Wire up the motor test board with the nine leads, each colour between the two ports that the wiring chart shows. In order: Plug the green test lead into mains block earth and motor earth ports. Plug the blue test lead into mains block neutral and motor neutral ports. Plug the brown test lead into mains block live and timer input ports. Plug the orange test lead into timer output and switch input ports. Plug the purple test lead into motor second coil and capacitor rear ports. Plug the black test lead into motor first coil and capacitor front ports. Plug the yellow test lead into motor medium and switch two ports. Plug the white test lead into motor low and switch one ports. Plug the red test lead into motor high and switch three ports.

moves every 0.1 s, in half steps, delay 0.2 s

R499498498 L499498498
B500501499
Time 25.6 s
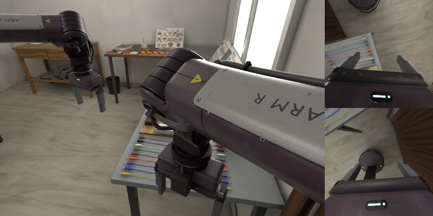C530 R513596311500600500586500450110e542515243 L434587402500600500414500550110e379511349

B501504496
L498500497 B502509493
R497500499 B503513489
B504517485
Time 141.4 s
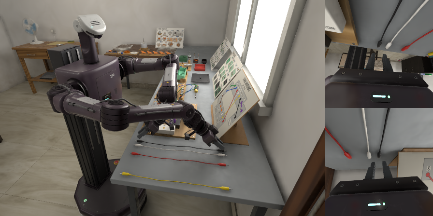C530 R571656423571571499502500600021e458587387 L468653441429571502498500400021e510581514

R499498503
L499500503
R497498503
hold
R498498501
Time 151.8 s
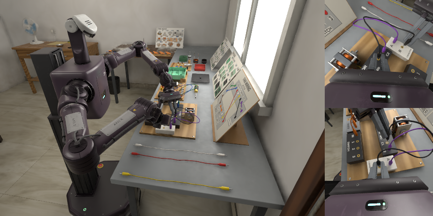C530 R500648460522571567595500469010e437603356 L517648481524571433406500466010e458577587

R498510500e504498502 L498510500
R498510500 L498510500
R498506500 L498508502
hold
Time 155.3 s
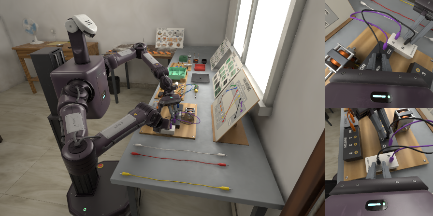C530 R500651457522571567595500469017e433601354 L517652482524571433406500466017e457578588

R477402440 L487420534e462474527
R481392450500498498500 L488404528500498502500e466470519
R487394468496492488500 L492392518500496512500e478462506
R492398484492486478500 L498384510500494522500e494454488
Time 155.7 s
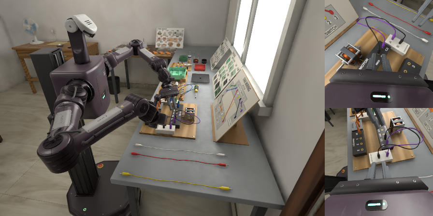C530 R495632445522571567595500469017e422593350 L514637489524570433406500466017e448573594

R498404496487478468500 L500384504503492532500e508446472
R498414502483474462500 L498392502503490540500
R498438502483476464500 L498418500503490538500
R498460502486482472500 L498446498504490530500
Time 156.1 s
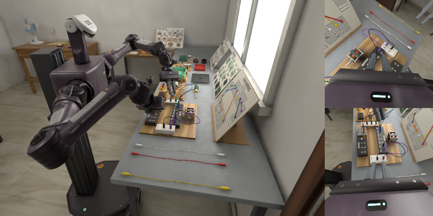C530 R494610441528571565596479481017e424590350 L514612492514574435410483461017e448562589

R498480502492490484500 L498474498504494518500
R498494502496496494500 L498490500
hold
hold
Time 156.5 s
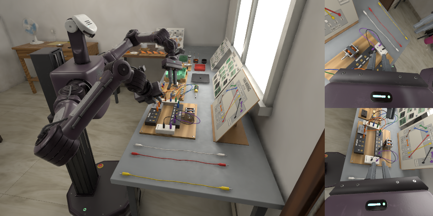C530 R494603441533571562592462495017e426589351 L514603491503578437417467455017e451558585

hold
hold
B501497496
B503488485
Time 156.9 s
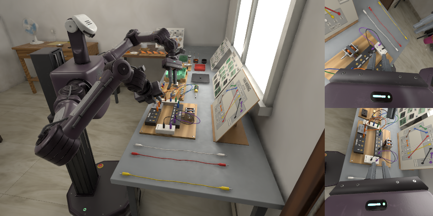C530 R494603441533571562592461495017e426589351 L514602491503578437417467455017e451558585

B506475469
L500500490500500500500 B508462454
B509452442
B510446435
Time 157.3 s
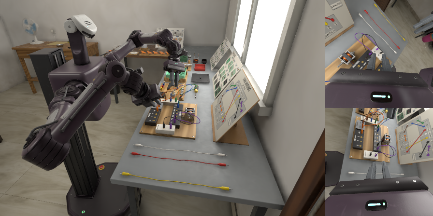C530 R493603424538571558591461487017e417589338 L517603472498577436413467463017e462558569

B510444433
B509446435
B508452441
B507460450
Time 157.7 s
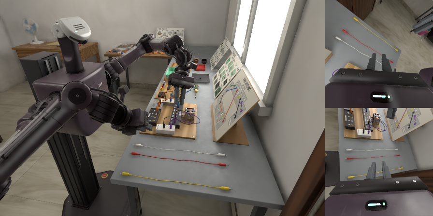C530 R483603377549571550587462469017e392589311 L516603420485577438408467481017e482558528

B506471464
B504484480
hold
hold
